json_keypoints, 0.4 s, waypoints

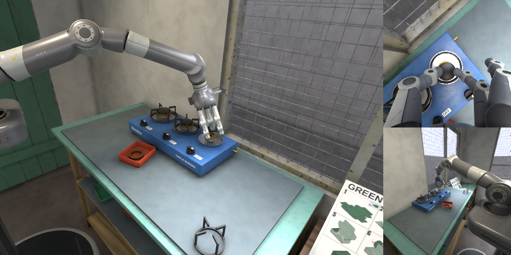R 834 -296 1040, 27 -21 -94, -57 -82 2, 24, tips 0 -23 176, 30 95 176, 0 25 178, -30 95 176. Base. Camera 193 -949 1515, 55 68 -48, 79 -61 5
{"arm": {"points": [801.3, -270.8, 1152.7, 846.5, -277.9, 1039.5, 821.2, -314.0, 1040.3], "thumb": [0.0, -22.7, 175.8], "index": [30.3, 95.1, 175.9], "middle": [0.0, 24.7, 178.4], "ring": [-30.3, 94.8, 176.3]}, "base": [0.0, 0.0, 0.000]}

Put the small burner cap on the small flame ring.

{"arm": {"points": [803.0, -269.1, 1133.6, 843.5, -282.4, 1020.4, 826.1, -306.7, 1021.0], "thumb": [0.0, -12.2, 171.8], "index": [30.3, 95.3, 175.8], "middle": [0.0, 7.3, 172.4], "ring": [-30.3, 95.3, 176.0]}, "base": [0.0, 0.0, 0.001]}
